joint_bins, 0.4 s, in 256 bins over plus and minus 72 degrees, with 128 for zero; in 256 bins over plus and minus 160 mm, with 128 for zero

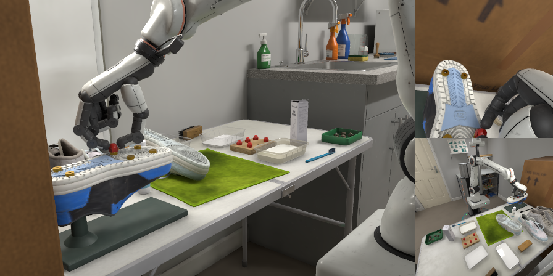R joints -24 6 104 18 47 -61, 556 325 857, 1 3 -100, 57 82 2, 3, tips 24 48 154, 26 82 156, 9 63 90, -14 60 80, -31 59 73. Torso joints 282. Base. Camera -112 767 1072, 66 -71 -24, -74 -67 -3

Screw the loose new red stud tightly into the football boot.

120 122 135 95 112 195 0 128 128 128 128 128 128 128 128 128 128 128 128 128 128 128 128 128 128 128
